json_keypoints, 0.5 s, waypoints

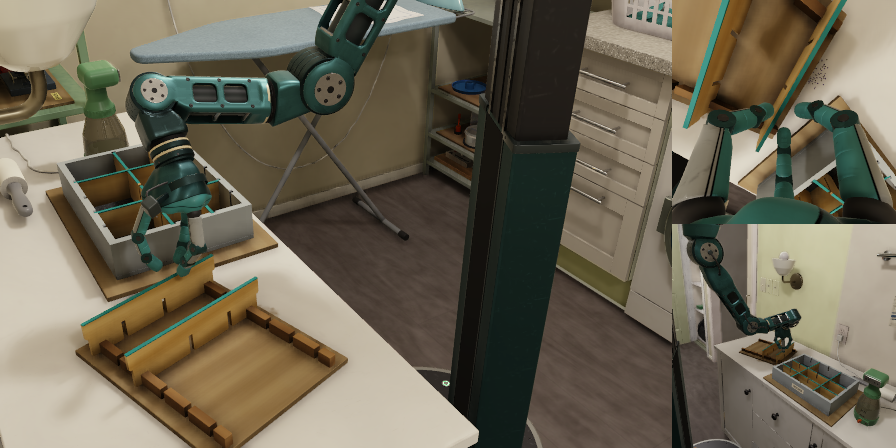R 475 224 89, 15 14 -98, 71 -71 0, 29, tips 0 -23 153, 20 12 152, -20 12 152. Base. Camera 289 1136 689, -6 -86 -51, -100 7 0
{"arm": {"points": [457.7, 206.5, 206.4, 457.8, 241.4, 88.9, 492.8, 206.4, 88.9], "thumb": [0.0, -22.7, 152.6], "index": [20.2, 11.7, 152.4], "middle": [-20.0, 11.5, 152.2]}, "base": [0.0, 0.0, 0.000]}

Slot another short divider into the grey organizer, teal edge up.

{"arm": {"points": [457.7, 206.4, 179.8, 464.1, 235.2, 62.3, 486.7, 212.6, 62.4], "thumb": [0.0, -12.6, 152.6], "index": [12.6, 6.6, 152.5], "middle": [-13.3, 8.0, 152.2]}}
